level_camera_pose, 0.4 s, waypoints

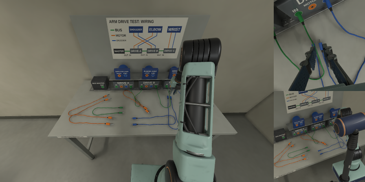R 313 584 619, 5 96 28, 99 -1 -16, 22. Base. Camera 663, 0 67 74, 100 0 0
R578646405505596528599499484022 B500500500

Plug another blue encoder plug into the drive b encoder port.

R580647404505596528599499485022
